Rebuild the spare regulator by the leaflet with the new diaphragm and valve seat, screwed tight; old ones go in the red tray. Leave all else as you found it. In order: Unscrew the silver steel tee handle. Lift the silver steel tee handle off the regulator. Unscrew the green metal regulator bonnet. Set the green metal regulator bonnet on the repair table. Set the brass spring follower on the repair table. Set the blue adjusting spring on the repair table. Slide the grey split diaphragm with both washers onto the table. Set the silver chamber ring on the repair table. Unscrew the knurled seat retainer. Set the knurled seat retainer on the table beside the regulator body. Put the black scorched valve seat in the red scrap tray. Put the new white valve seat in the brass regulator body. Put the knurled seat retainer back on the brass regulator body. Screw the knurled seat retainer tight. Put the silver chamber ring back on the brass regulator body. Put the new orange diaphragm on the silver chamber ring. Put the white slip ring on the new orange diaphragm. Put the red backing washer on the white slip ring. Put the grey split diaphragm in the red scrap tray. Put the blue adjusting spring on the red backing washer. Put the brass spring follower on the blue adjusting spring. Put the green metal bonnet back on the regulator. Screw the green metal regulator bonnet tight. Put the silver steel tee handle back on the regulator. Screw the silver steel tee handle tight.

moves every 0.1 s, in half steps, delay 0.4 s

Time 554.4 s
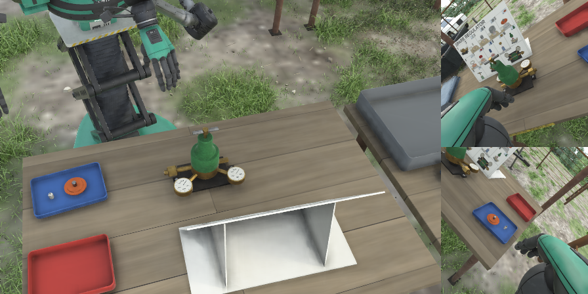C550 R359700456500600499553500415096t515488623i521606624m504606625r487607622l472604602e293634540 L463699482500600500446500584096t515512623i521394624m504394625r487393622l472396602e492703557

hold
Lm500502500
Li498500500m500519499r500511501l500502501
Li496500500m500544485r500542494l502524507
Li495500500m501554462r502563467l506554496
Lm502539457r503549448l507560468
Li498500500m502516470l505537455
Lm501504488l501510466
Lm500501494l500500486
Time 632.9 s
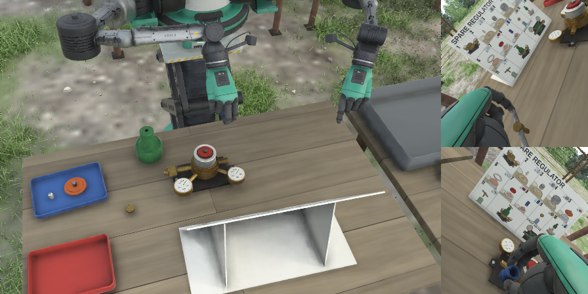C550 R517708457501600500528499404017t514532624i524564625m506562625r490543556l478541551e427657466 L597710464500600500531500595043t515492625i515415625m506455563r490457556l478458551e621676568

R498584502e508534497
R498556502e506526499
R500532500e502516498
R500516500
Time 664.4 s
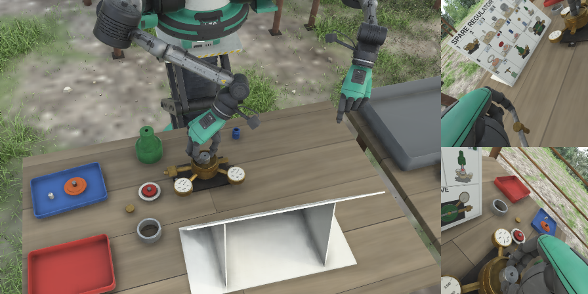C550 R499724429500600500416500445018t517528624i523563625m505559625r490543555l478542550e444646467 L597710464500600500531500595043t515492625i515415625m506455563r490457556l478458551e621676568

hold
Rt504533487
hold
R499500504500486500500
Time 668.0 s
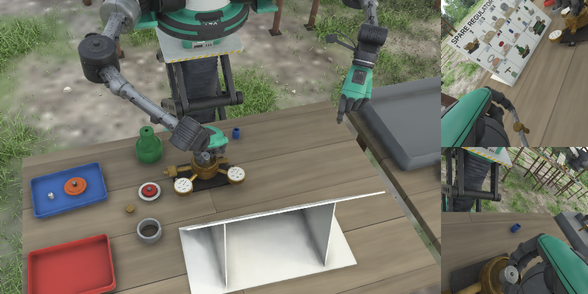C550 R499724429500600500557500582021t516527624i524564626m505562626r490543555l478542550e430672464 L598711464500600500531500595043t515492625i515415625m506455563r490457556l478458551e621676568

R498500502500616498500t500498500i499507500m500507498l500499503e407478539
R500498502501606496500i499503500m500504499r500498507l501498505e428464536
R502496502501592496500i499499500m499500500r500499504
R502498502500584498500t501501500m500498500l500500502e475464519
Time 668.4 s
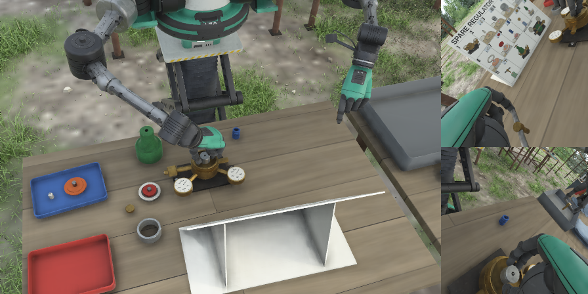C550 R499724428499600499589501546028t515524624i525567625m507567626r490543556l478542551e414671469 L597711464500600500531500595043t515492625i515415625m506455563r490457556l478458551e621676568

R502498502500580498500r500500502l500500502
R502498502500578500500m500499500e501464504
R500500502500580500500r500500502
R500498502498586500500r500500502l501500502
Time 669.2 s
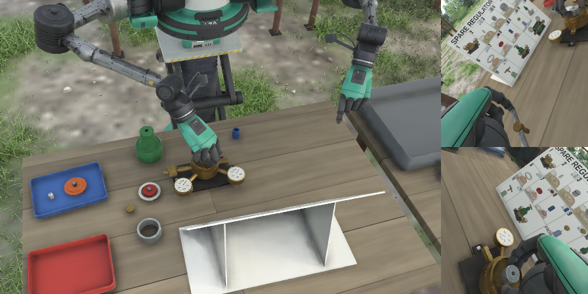C550 R499724429500600501565500424032t515523624i523570625m506570625r490541565l478539558e405658475 L597711464500600500531500595043t515492625i515415625m506455563r490457556l478458551e621676568

R500498500500620502500e608498469
R500500502502618502500
R500500502502618502500e606512483
R499504504503620505500e608490495
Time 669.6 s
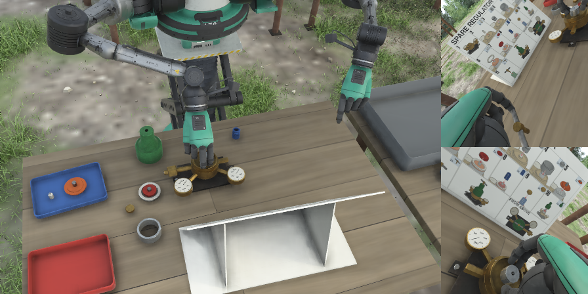C550 R499724429501600500492500400032t515523624i523570625m506570625r490541566l479539559e421655468 L597710464500600500531500595043t515492625i515415625m506455563r490457556l478458551e621676568

R501502504503620505500e606472507
R501496504502600502500e581474512
R501496504500556500500
hold
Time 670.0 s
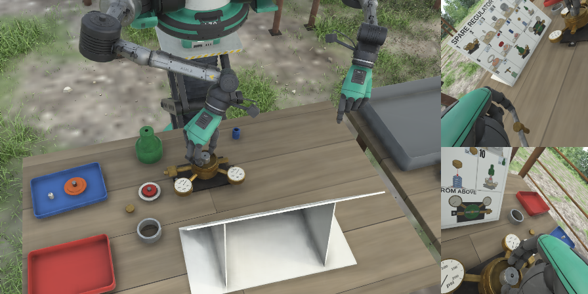C550 R498724429501600500418501443032t515523624i523570625m506570625r490541566l479539559e442655465 L597711464500600500531500595043t515492625i515415625m506455563r490457556l478458551e621676568

R498502502502502500500
hold
hold
hold
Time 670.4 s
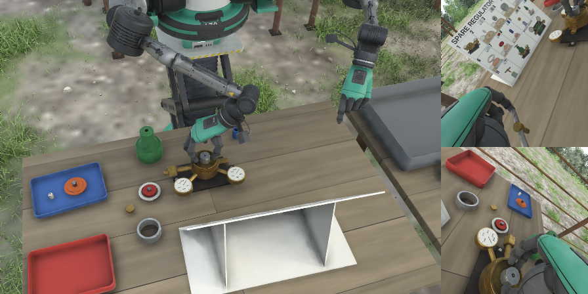C550 R499724429500600499400500497032t515523624i523570625m506570625r490541566l479539559e453652466 L598710464500600500531500595043t515492625i515415625m506455563r490457556l478458551e621676568

R500498502
R500498502
R500498502
hold
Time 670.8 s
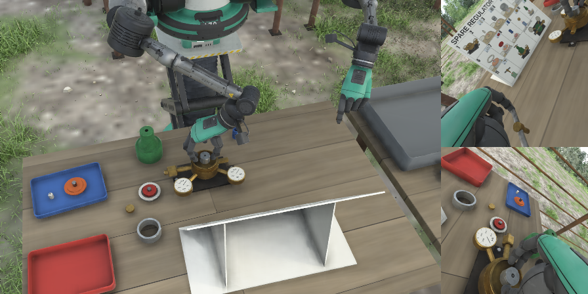C550 R499724429500600500400500497032t515523624i523570625m506570625r490541566l479539559e453652466 L597711464500600500531500595043t515492625i515415625m506455563r490457556l478458551e621676568

hold
Rt500501500m500499500
Rt500504500i500496500m500496500
hold
Rt500504500i500496500m500496500
Rt500499500i500496500m500496500
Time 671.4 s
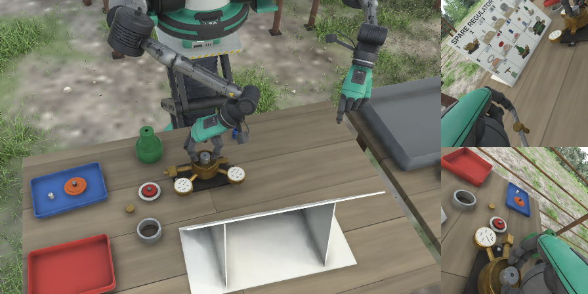C550 R499724429500600500400500497032t515523624i523570625m506570625r490541566l479539559e453652466 L597711464500600500531500595043t515492625i515415625m506455563r490457556l478458551e621676568

Ri500496500m500496500
Ri500496500m500496500
Ri500501500m500496500
Rm500498500
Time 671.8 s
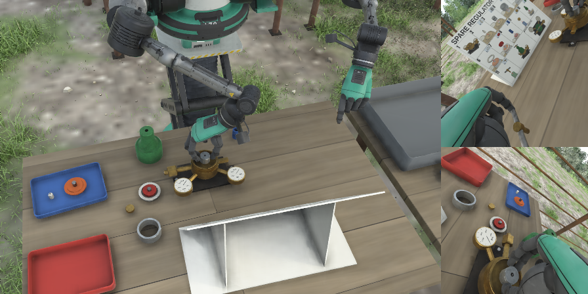C550 R499724429500600500400500497025t515525624i523565625m506565625r490541566l479539559e453652466 L597711464500600500531500595043t515492625i515415625m506455563r490457556l478458551e621676568

Rt500507499i500497499m500499499
Rt501512498i499494499m500496498r500500497l500500497
Rt500508498i500496499m500497498
R500500500500498500500t500508498i499496499m500496498r500500497l501500497
R500500500500464500500t500510498i499495499m500495498r500500497l501501498e487478504
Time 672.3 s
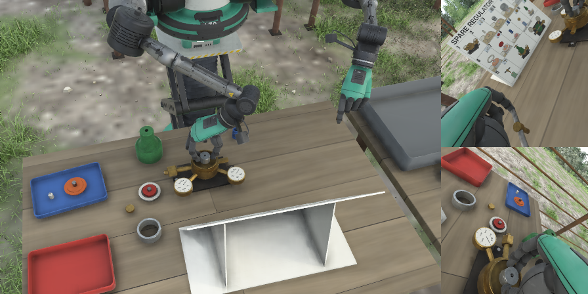C550 R499724429500600500400500497024t515524624i524564625m506562626r490541566l479539559e453652466 L597710464500600500531500595043t515492625i515415625m506455563r490457556l478458551e621676568

R500498500500420500500l501501498
R500498500500396500500t501511497i499494498m500494498r500500497l500500498
R500500500500390500500t501513497i499493498l500500498e426466509
R500500502500390500500t501514496i499492497m500492497r500501497l500500498
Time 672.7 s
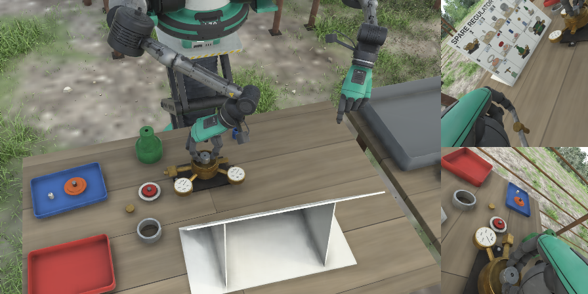C550 R499724429500600500400500493021t515526624i524563625m506562625r490541562l479539556e452651466 L597711464500600500531500595043t515492625i515415625m506455563r490457556l478458551e621676568

R500498502502392500500t501515496i499491497l500501498e409482515
R500498502502392498500r500501498
R502498502500390498500r500501498l500501499e402504522
R501500504500390498500e398526524
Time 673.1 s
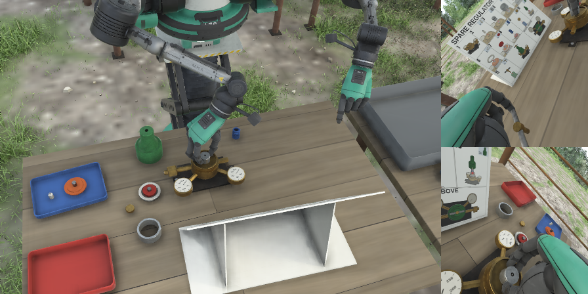C550 R499724429500600500433500426021t516527624i523563625m506562625r490541559l479540553e437644468 L597711464500600500531500595043t515492625i515415625m506455563r490457556l478458551e621676568

R501498504500392498500
R499500504500402498500
R499500506502416498500
R499500506502424498500
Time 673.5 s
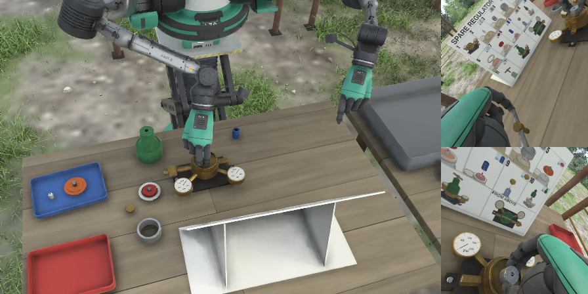C550 R499724429499600500508500400020t516527624i524563625m507562625r490542557l478541552e417645472 L597710464500600500531500595043t515492625i515415625m506455563r490457556l478458551e621676568

R499500504502426498500
R499498504502426498500e487552494 Le500502500
R500498502502426498500e494568489
R500498502502420498500e509576483
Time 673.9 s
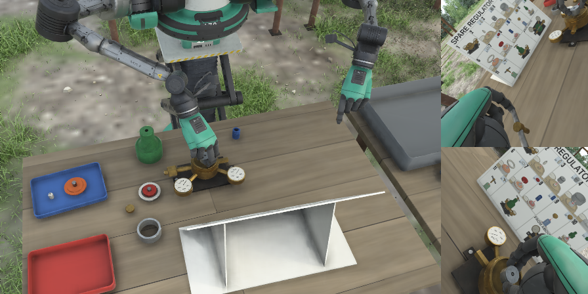C550 R499724429499600500570500429020t515528624i524563625m507563625r490542556l478541551e406651476 L597711464500600500531500595043t515492625i515415625m506455563r490457556l478458551e621676568

R499498504502410500500e530572476
R497500504502402500500
R498498502502394500500
R498498502502390500500
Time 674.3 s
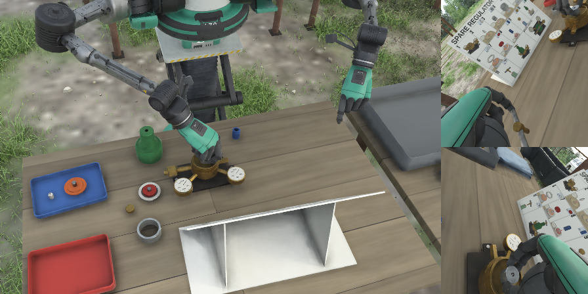C550 R499724428500600499597500477020t515528624i524563625m507563625r490542556l478541551e405663474 L597710464500600500531500595043t515492625i515415625m506455563r490457556l478458551e621676568

R498498502500390500500e606506467
R498498502500418500500
R498498502500462500500t503511498i499492498m499492497r500501499l500501499
Rt502509498i499494498m499494497
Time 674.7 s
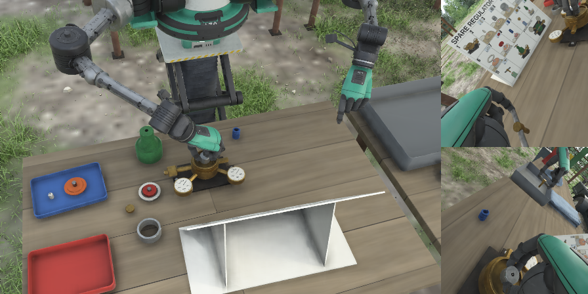C550 R499724429500600500587500550020t515528624i524563625m507563625r490542556l478541551e420672467 L597711464500600500531500595043t515492625i515415625m506455563r490457556l478458551e621676568

Rt502509498
Rt502511497i499493498
R498498500500504502500t501505499i499497499m500497499
R498498500500506502500t501500500i500500501m500500501
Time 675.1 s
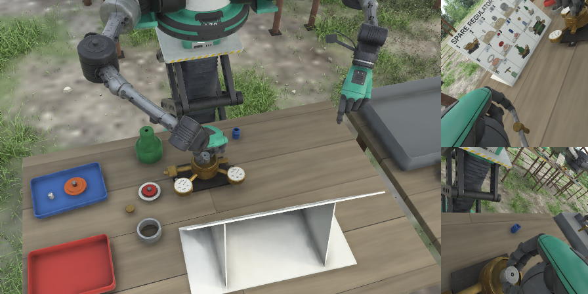C550 R499724429501600500554500584020t515527624i524563625m506562625r490543556l478542551e431672464 L597711464500600500531500595043t515492625i515415625m506455563r490457556l478458551e621677568

R498498500500512500500t500499500i500501500m500501500
R498498500500520500500t500498500i500501500m500501500
R500500500500548500500t500498500i500502499m500502499e450496513
R500500500500588500500t500497500i500503500m500503500
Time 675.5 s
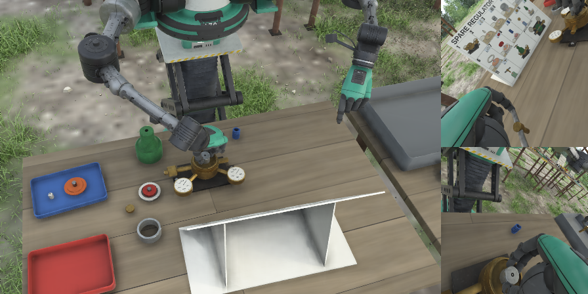C550 R499724429500600500555500583021t515526624i524563625m506562625r490543556l478542550e430672464 L597711464500600500531500595043t515492625i515415625m506455563r490457556l478458551e621677568

R498498502500610500500i500504500m500503500e396486535
R498498502498614500500i500504500m500503500r500499501l500499501
R500498502498608498500m500504500r500498504l501498504e426464538
R502498502499594496500t500501500r500497505l500499503
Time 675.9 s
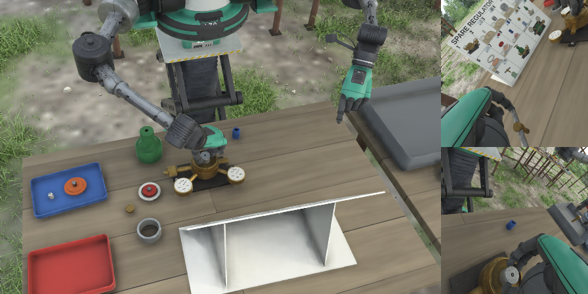C550 R499724429499600500576501565026t515524624i524566625m506565625r490543556l478542550e420671467 L597711464500600500531500595043t515492625i515415625m506455563r490457556l478458551e621676568

R501498504498584498500m501502500r500499506l501498505
R501500504500582498500l500499503
R502498502500580498500r500499503l500500503e499460506
R500498500500580500500r500500502l500500502
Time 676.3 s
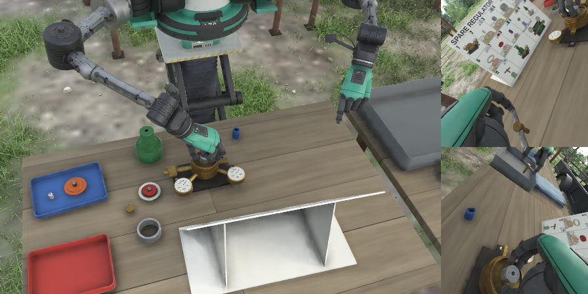C550 R499724428499600500599501490032t515522624i524570625m506569625r490541558l478541553e404665474 L597710464500600500531500595043t515492625i515415625m506455563r490457556l478458551e621676568

R500498500500586502500r500500502
R502500500500594502500l500500501
R502500500498604502500r500500502l500500501e567482469
R500500500498612502500
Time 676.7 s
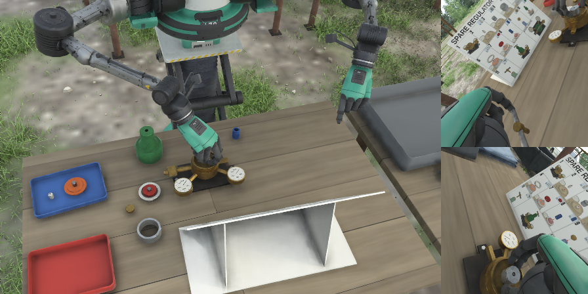C550 R499724429500600501576500435032t515523624i524570625m507571625r490540564l478540557e403658475 L597711464500600500531500595043t515492625i515415625m506455563r490457556l478458551e621677568

R500498500498616502500l501499501e598488466
R500500502500618502500
R500500500502620502500e611506476
R502500502502620502500
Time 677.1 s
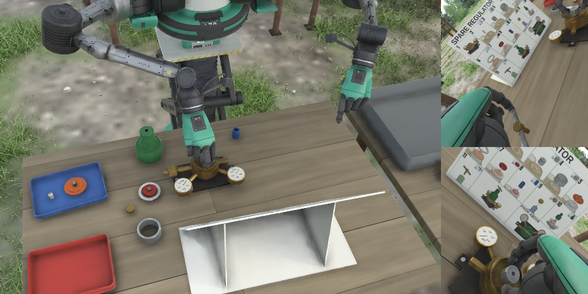C550 R499723429501600500514500401032t515523624i524570625m507571625r490540566l478540559e416655470 L597710464500600500531500595043t515492625i515415625m506455563r490457556l478458551e621676568

R501502504501618504500e602492497
R499502506504618503500e604470507
R500496502502602502500e583468514
R502496502502556500500
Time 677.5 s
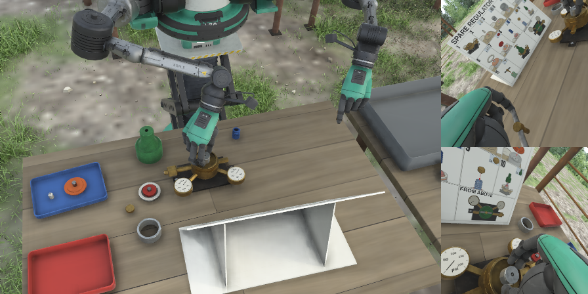C550 R499723428501600499432501426032t515523624i524570625m507571625r490540566l479539559e437656465 L597710464500600500531500595043t515492625i515415625m506455563r490457556l478458551e621676568

R500498502502518500500
hold
hold
Rt500504500i500496500m500496500
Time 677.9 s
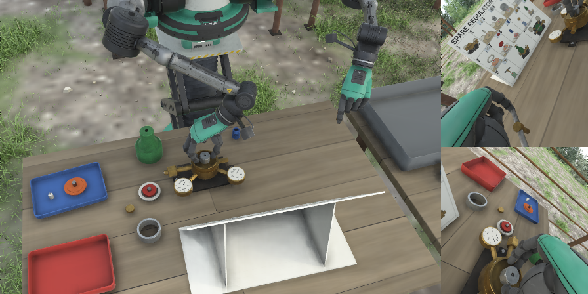C550 R499724429500600499400500494032t515523624i524570625m507571625r490540566l479539559e453652466 L597710464500600500531500595043t515492625i515415625m506455563r490457556l478458551e621676568

Rt500505500m500495500
Ri500496500m500495500
R500498500t500499500i500496500m500495500
Ri500496500m500495500
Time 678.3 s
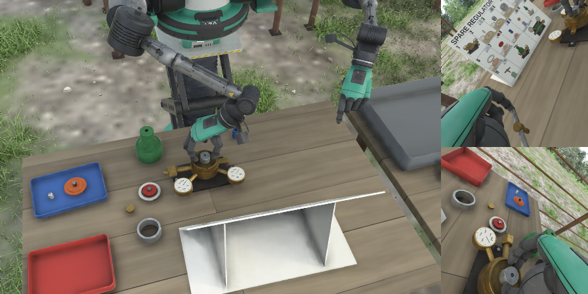C550 R499724429500600500400500497032t515524624i524570625m507570625r490540566l479539559e453652466 L597711464500600500531500595043t515492625i515415625m506455563r490457556l478458551e621676568

Ri500495500m500498500
Rt500506499i499499500m500498499r500500499
Rt501512498i499497499m499496498r500500497l500501498
Rt501514497i499495498m499495498l501500497
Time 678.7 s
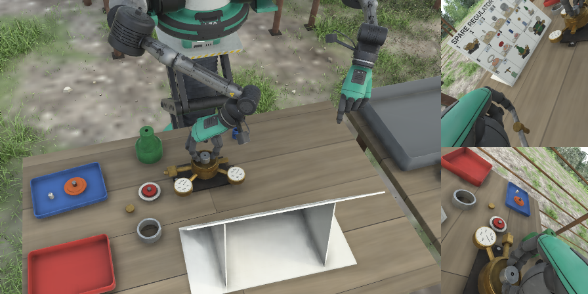C550 R499723429500600500400500497024t515525625i524565625m507564626r490540566l479539559e453652466 L597711464500600500531500595043t515492625i515415625m506455563r490457556l478458551e621676568

Rt501512497r500500497l501500497
R500500502500482500500t501512497i499493498m500493498r500500497l501500498
R498500500500440500500r500500497l500500498
R498498500500406500500i499492498r500500497l500500498e449462507
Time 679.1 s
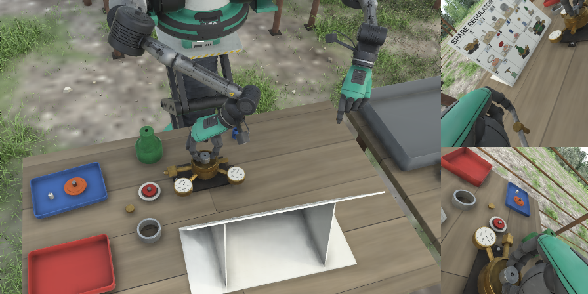C550 R499723429500600500400500497021t515527624i524564625m506563625r490540564l479539558e453652466 L597711464500600500531500595043t515492625i515415625m506455563r490457556l478458551e621676568

R500498500500392500500t501513497r500500497l500500498
R500500500500390500500t501515496i498491497m500493497l500501498e424468511
R500500500500392498500t501517495m500492496r499501498l500501498
R502498500500392498500i498490497e409486517
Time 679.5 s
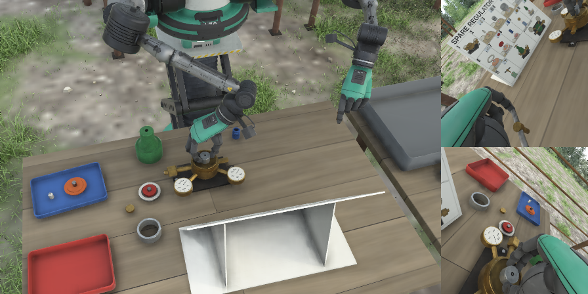C550 R499724429500600500409500459020t515527624i524564625m506562625r491540561l479539555e447648467 L597710464500600500531500595043t515492625i515415625m506455563r490457556l478458551e621676568

R502498502500390498500r500501498l500501499
R501498504500390498500r500501499l500501499
R502498502500390500500e402540522
R502498502500396500500
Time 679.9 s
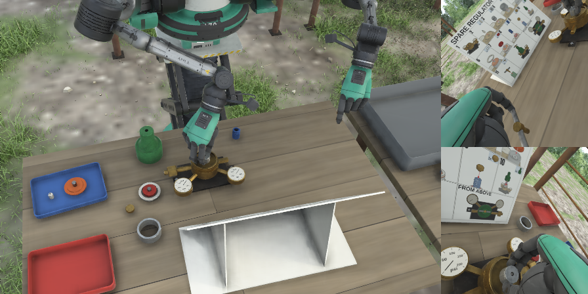C550 R499724429500600500468500405020t515528624i523564625m506562625r490540558l479540552e430643469 L597710464500600500531500595043t515492625i515415625m506455563r490457556l478458551e621677568

R501500504500410498500r500501499l500501499e446520521
R501500504502420498500
R501498504502424498500
R502498502502426498500
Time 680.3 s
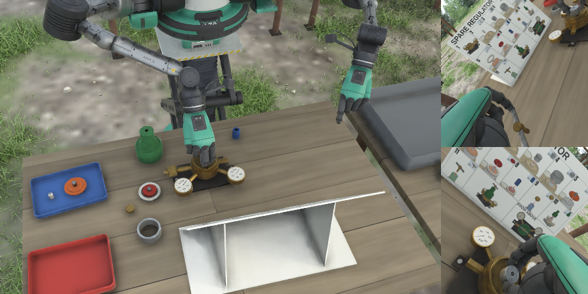C550 R499724429499600500546500411020t515528624i524564626m506563625r490541557l478541551e410649474 L597711464500600500531500595043t515492625i515415625m506455563r490457556l478458551e621676568

R502498502502428498500e489562492
R502498502502424498500e500582484
R502498502502414498500e519582479
R499498504500406500500
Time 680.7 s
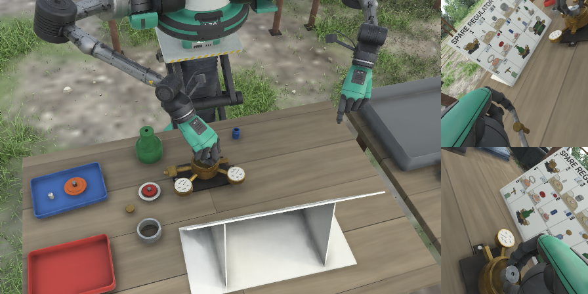C550 R499723428499600499587500451020t514528624i524564625m506563625r490542556l478542551e405653476 L597711464500600500531500595043t515492625i515415625m506455563r490457556l478458551e621676568

R499498504500398500500
R500498502500392500500
R500498502500390500500
R500498502500400500500
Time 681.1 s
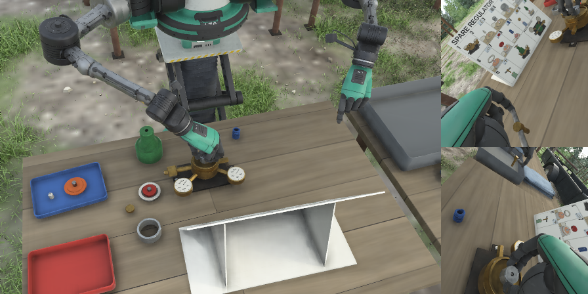C550 R499723428500600500599500511020t514528624i523564625m506563625r490542556l478542551e408668471 L597711464500600500531500595043t515492625i515415625m506455563r490457556l478458551e621676568

R500498502502440500500
R498498502500478502500
R498498502
hold
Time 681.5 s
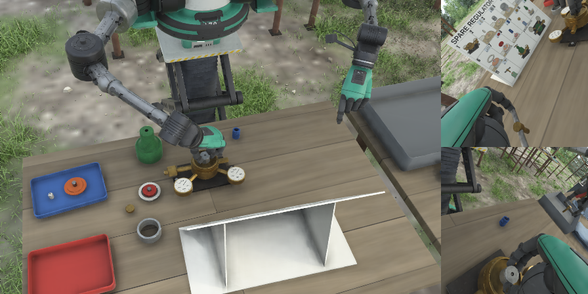C550 R499723429501600500562500578020t514528624i524564625m506562625r490542556l478542551e428673465 L597711464500600500531500595043t515492625i515415625m506455563r490457556l478458551e621676568

Rt501512497i499493498m500495498r500501500
R498498500500504500500t500503499i500498499m500498499e496492499
R498498500500508500500t500499500i500501500m500501500r500499500
R498498500500516502500t500499500i500501500m500501500r500499500
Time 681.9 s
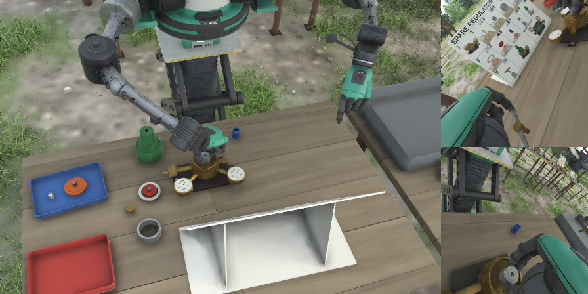C550 R499723429500600500554500584020t514528624i523563625m506562625r490542556l478542551e431673464 L597711464500600500531500595043t515492625i515415625m506455563r490457556l478458551e621676568

R498498500500532502500t500499500i500502500m500502500
R498498502498568500500t500498500i500502500m500502500
R498500502498602500500t500496500i500505500m500506500r500500502l500499501e399490530
R498500502500614500500t501497500r500499502l500499503
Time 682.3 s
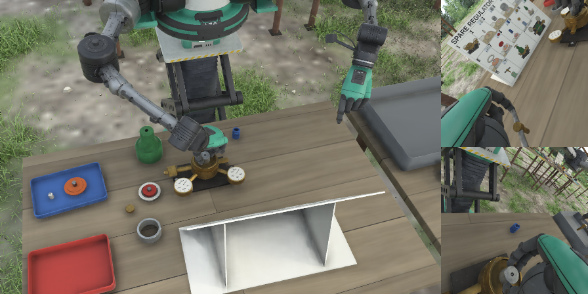C550 R499723429500600500560500580024t514526624i524565625m506564625r490542556l478542551e430672464 L597711464500600500531500595043t515492625i515415625m506455563r490457556l478458551e621676568

R500498502500612498500t501499500r500499506l501498506e416474538
R502498502498600498500r500499504l500499504e439462534
R502498502498588498500t500501500
R500496502498582498500r500500502l500500502
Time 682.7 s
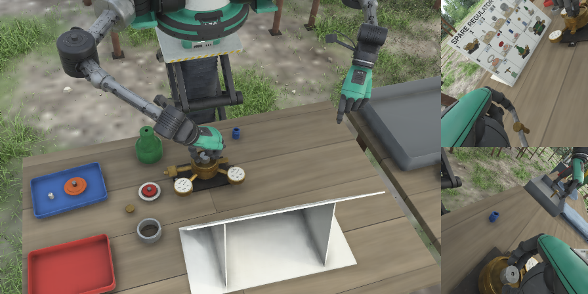C550 R499724428498600500596502528032t514522624i524569625m506569625r491541558l478541552e412670470 L597710464500600500531500595043t515492625i515415625m506455563r490457556l478458551e621676568

R500500502500580498500e488470510
R500498502500580500500r500500502e504464503
R500500502500582502500r499500502l500500501
R502498500498590502500l500500501
